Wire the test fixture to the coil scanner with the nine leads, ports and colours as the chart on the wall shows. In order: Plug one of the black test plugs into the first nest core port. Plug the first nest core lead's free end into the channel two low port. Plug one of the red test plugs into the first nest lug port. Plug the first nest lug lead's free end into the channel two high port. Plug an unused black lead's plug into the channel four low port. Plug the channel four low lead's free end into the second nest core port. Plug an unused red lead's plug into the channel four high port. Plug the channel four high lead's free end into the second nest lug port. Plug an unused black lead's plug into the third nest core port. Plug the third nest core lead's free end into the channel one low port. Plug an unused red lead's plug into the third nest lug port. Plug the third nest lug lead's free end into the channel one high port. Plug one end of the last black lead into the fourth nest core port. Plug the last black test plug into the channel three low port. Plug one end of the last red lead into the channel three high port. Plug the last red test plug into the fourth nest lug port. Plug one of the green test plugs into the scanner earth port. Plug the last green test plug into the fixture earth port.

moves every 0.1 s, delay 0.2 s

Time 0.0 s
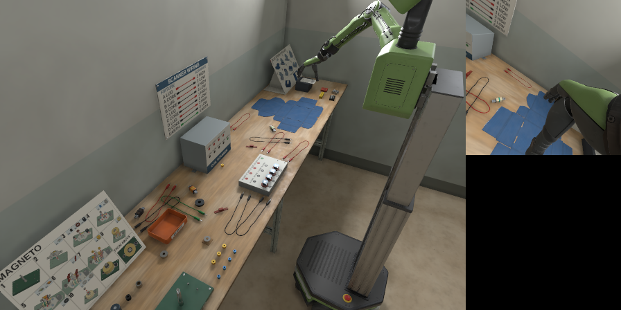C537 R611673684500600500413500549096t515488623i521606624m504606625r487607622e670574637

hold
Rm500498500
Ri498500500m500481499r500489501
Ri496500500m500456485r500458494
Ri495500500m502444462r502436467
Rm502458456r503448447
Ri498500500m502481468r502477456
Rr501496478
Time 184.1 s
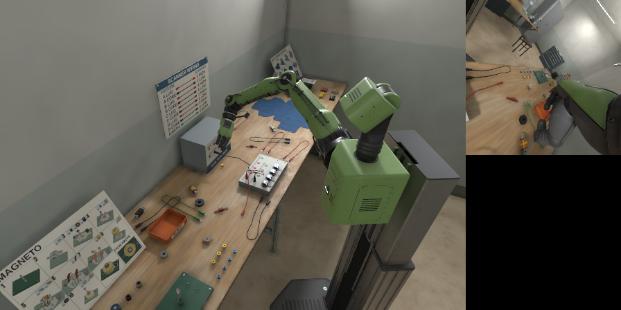C537 R486696531465593488503488401013t517528607i517566608m506544574r490540566e558620542

R507499474501482505500
R507500474501482505500
R508499475500482505500
R510499474500481505500
R511499474499481505500
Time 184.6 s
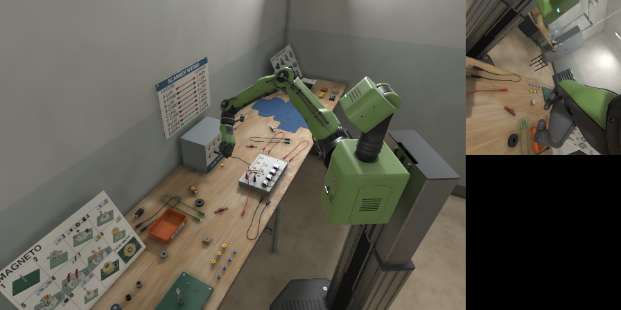C537 R489696516461589477538493408013t517528607i517566608m506544574r490540566e554615538

R512499474499482505500
R513499475498482505500
R515499476497481505500
R516499475497481504500
R517499475496482504500
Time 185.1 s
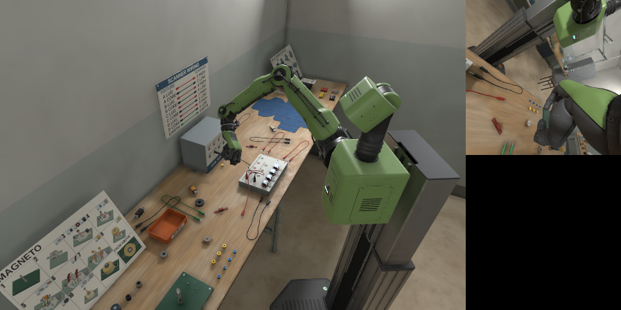C537 R495695502463585462568496427013t517528607i517566608m506544574r490540566e550610534

R518499476495482504500
R519499478495482504500
R517499480495484503500
R515499483496487502500
R513498487496490502500
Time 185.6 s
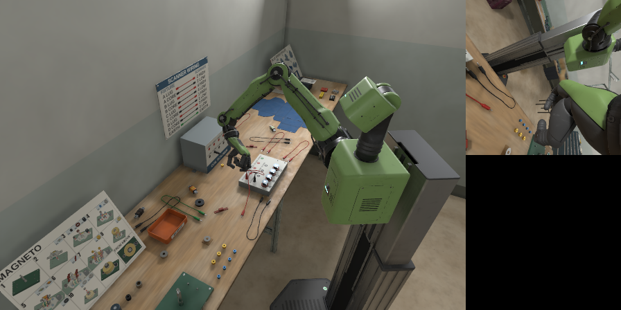C537 R505695488473578444589498454013t517528607i517566608m506544574r490540566e546606529

R510498490497492501500
R506499495498495501500
hold
hold
hold
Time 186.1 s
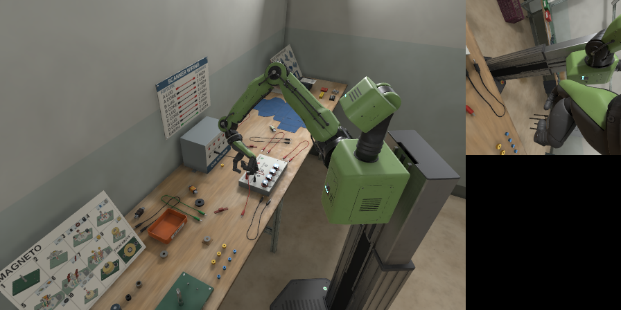C537 R511694482480574436595498469013t517528607i517566608m506544574r490540566e544605527

hold
hold
R500501500
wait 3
R500501500
R500504500e499504499
R500510500e499509499
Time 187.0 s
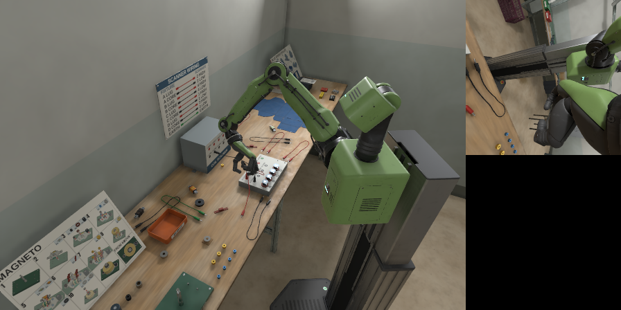C537 R511694482480574436595498468013t517528607i517566608m506544574r490540566e544605527

R500515500e500515500
R499520500e499519500
R500524500e499522499
R500525499e498522499
R500523499e499522500
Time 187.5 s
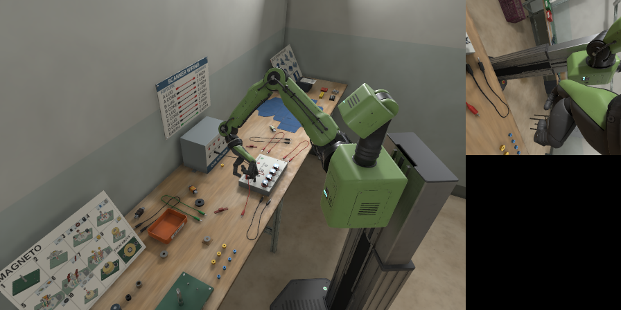C537 R511702483480574436595498468013t517528607i517566608m506544574r490540566e543614527

R500523499e499522500
R499522500e500522500
R499521500e500521500
R499522500e500522500
R500523499e499522500
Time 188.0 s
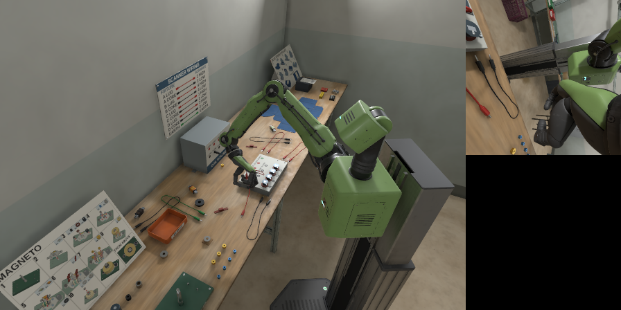C537 R511715483480574436595499468013t517528607i517566608m506544574r490540566e543627527

R500522499e500522500
R500523499e499522500
R500522500e500522500
R499522500e499521500
R499522500e500521500
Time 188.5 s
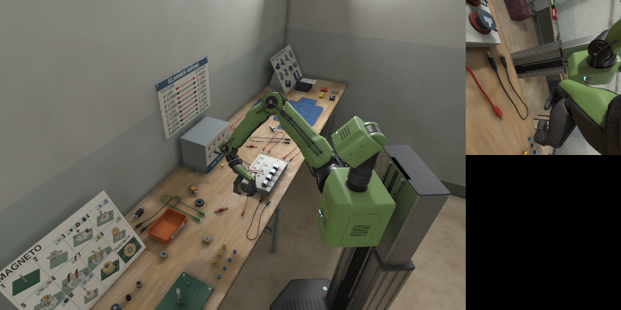C537 R511728483480574436595499468013t517528607i517566608m506544574r490540566e543639527

R500522499e500522500
R500522499e500522500
R500522499e500522500
R499520500e500521500
R499515500e502518500
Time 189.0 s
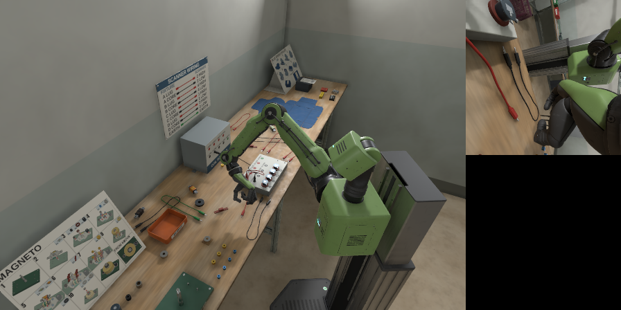C537 R511740483480574436595499468013t517528607i517566608m506544574r490540566e543651527

R500509500e502512500
R500504499
hold
hold
hold
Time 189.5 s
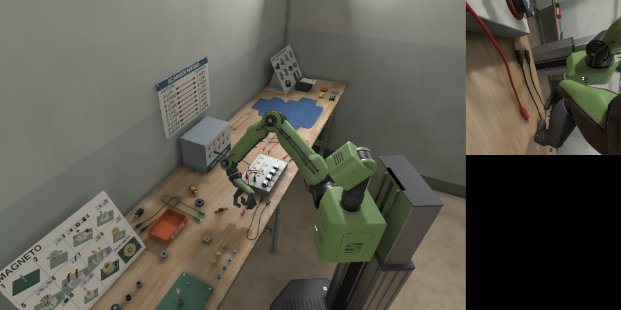C537 R510746483480574436595499468013t517528607i517566608m506544574r490540566e544657527

hold
R500511504500499500500
R500521507500498501500
R500522506
R500516503502499500500
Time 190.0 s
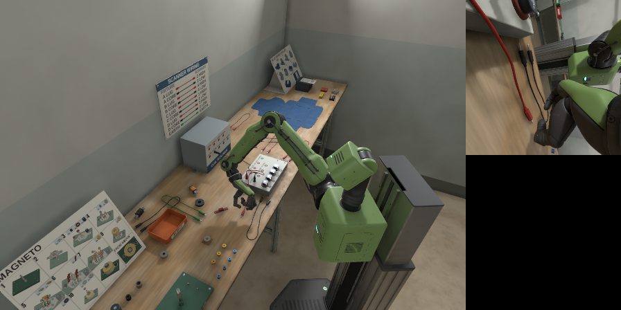C537 R510750484481574436595499470013t517528607i517566608m506544574r490540566e542659527

R500509500
hold
hold
hold
R500501500
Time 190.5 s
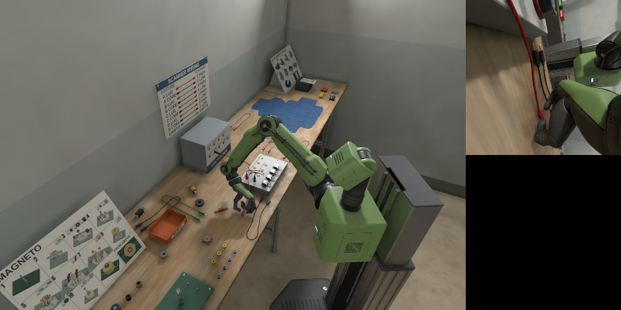C537 R510755485481575437596500471013t517528607i517566608m506544574r490540566e539661526

R500503499501500500500
R500505499
R500505500501500500500
R500505500502500500500
R500505500
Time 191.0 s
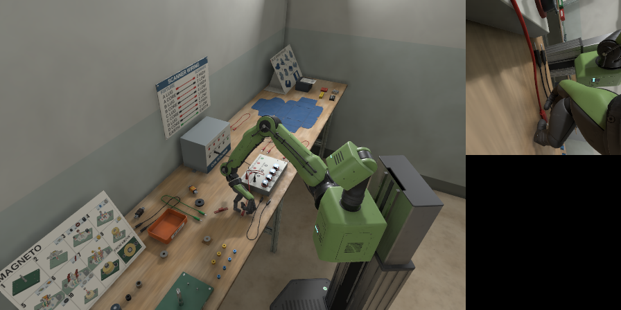C537 R511756485481576438596500471013t517528607i517566608m506544574r490540566e538661525

R500500500500500500500
Rt501499500
R500500501
hold
hold
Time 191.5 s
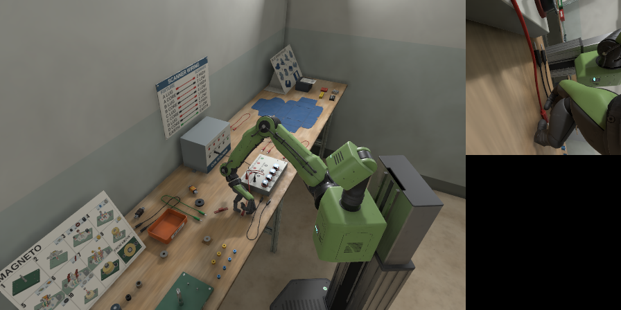C537 R510756485481577438596500471013t517527606i517567608m506544574r490540566e538661525

hold
Rt500505500i500495500
hold
Ri501495500
Rt500502500i501495500
Ri501495500
Rt500502500i500495500
